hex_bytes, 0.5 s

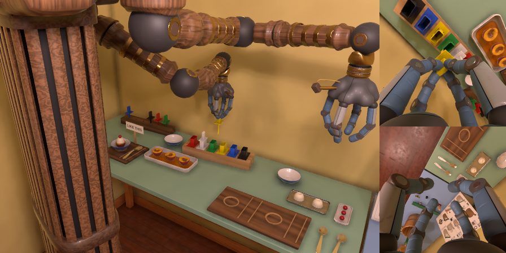R 471 428 856, 0 100 0, 72 0 70, 55, tips 0 -37 179, 27 0 179, 0 37 179, -27 0 179. L 159 647 1492, -1 100 0, -43 0 -90, 17, tips 0 16 178, 12 0 178, 0 -20 178, -12 0 178. Base. Camera 898, 0 43 90, 100 -1 0

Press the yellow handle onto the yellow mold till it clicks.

800800800800800800B7B80080080080080080080080080080080080099985B9AE800800800FD5800800800800800800800800800800800800800800800
